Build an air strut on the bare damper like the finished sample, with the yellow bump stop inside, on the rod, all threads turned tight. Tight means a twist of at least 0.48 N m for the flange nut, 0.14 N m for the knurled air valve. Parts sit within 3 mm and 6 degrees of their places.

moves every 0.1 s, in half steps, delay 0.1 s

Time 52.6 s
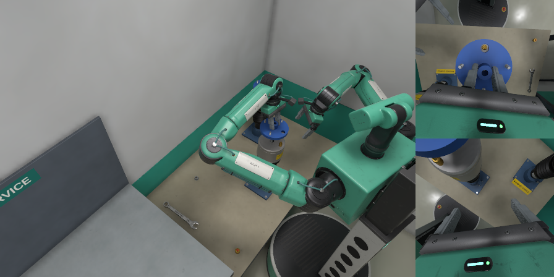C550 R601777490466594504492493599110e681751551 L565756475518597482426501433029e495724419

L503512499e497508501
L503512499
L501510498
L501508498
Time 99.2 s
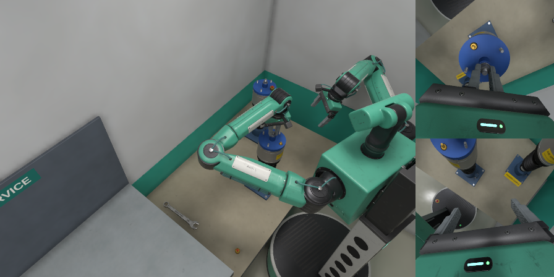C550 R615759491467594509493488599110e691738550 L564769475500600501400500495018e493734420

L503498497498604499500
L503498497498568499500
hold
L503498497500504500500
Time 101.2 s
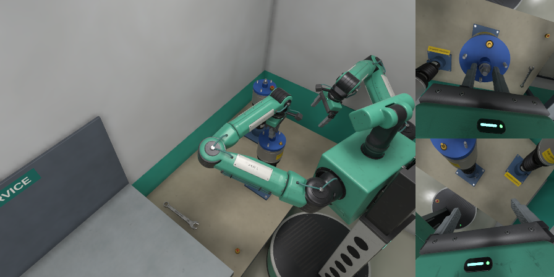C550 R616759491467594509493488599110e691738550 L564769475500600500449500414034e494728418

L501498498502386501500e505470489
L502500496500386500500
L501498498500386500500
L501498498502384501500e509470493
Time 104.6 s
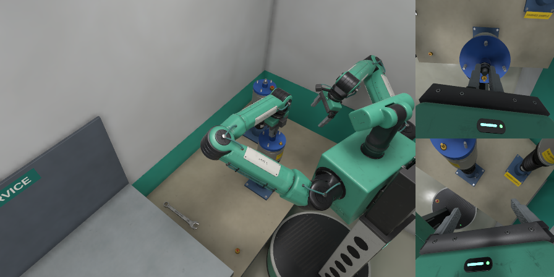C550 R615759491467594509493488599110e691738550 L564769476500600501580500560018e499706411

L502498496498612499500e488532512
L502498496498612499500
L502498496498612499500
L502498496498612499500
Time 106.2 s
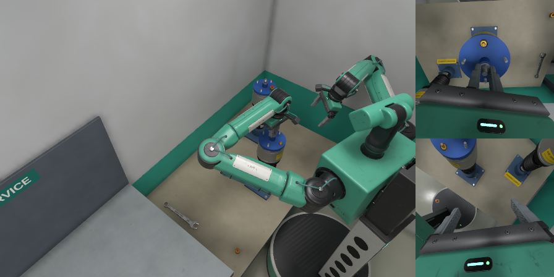C550 R615759491467594509493488599110e691738550 L564769475500600500415500447018e493731419

L503498499498610499500
L503498499500610500500
L503498499500610500500
L503498499500588500500e502518510
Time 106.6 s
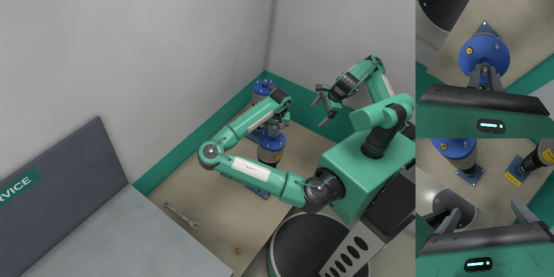C550 R615759491467594509493488599110e691738550 L564769475500600500401500515018e493736421

L504498500500544500500
hold
hold
L505496498500500500500
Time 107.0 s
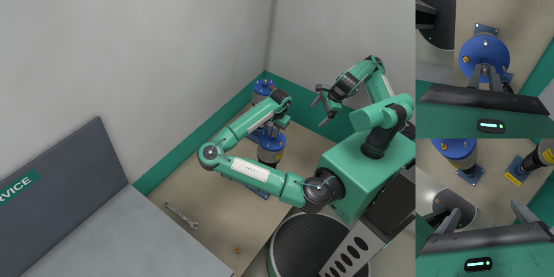C550 R615759491467594509493488599110e691738550 L564769475500600500420500560018e493738422

L505496498500500500516
hold
L503498499
hold
L501500498500478500500
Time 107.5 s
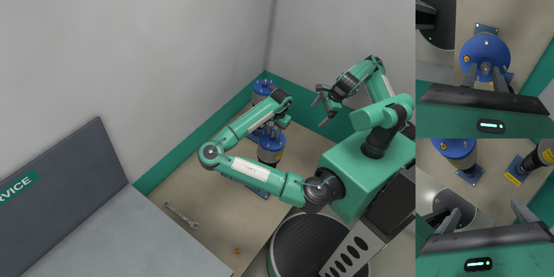C550 R616758491467594509493488599110e691738550 L564769475500600500420500561034e493738422

L501498498500438500500
L501498498500408500500e499480491
L501498498502398501500
L501498498502398501500
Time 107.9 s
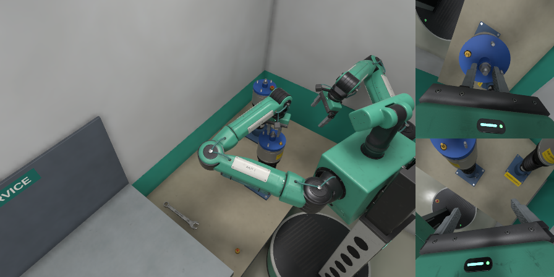C550 R615759491467594509493488599110e691738550 L564769475500600500406500535034e493736421

L501498498502398501500e499480491
L501498498500396500500
L502498496500396500500e502474490
L501500498500398500500
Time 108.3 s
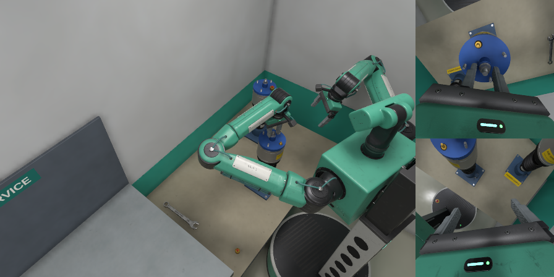C550 R615758491467594509493488599110e691738550 L564769475500600500407500463034e493731419

L501498498502398501500
L501498498502408501500e503478493
L501498498502430501500
L501498498500454500500
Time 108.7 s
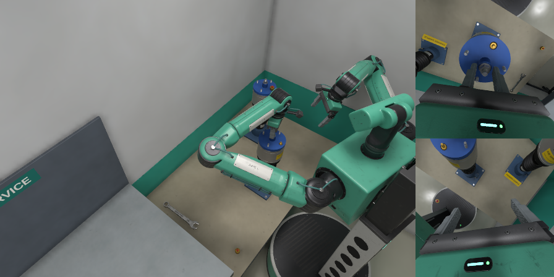C550 R615759491467594509493488599110e691738550 L564769475500600500464500407034e494726417

L502498496500472500500
L501498498500486500500
hold
hold
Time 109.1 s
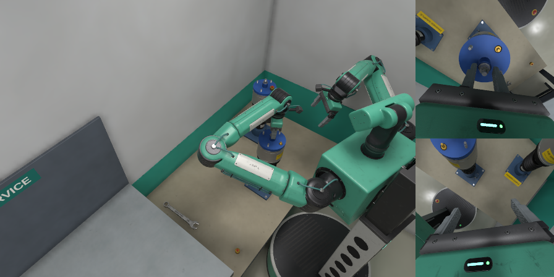C550 R615759491467594509493488599110e691738550 L564769475500600500487500401034e494724417

L503498499500500500473
hold
hold
L501500498
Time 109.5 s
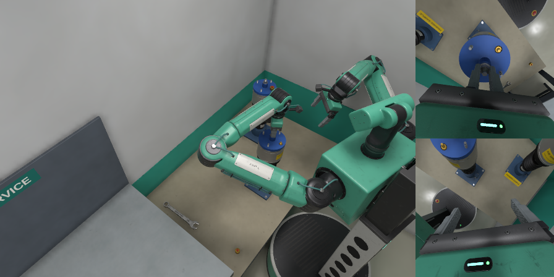C550 R615759491467594509493488599110e691738550 L564769475500600500488500401018e494724417

L501500498502506501500
L501500498500534500500
L501500498500564500500
L501500498500582500500e498516506
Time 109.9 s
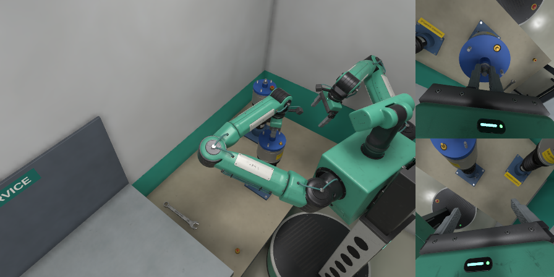C550 R616759491467594509493488599110e691738550 L564769475500600500472500404018e494725417

L501500498498584499500
L503500499498584499500
L503502499498580499500
L503516499500566500500
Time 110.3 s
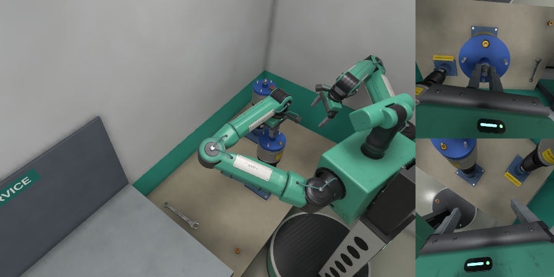C550 R615759491467594509493488599110e691738550 L564769475500600500422500437018e494729419

L503532499500556500500
L503534499498572499500e496530505
L503530499496596498500e497534507
L503530499496610498500e500538511
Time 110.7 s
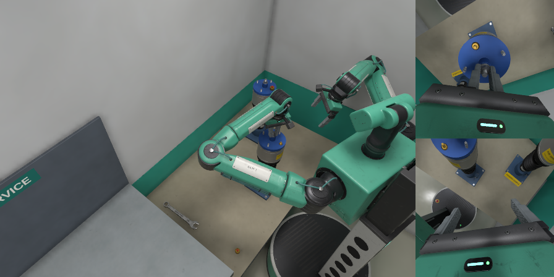C550 R616758491467594509493488599110e691738550 L564770475500600501401500483018e493733420

L503528499496608498500e500538511
L504528500498570499500
L504528500498530499500
hold
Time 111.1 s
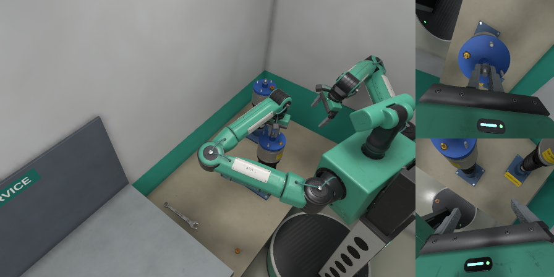C550 R616759491467594509493488599110e691738550 L564770475500600501408500539019e493737421

hold
L505512498
L504496500498504499515
L505494498
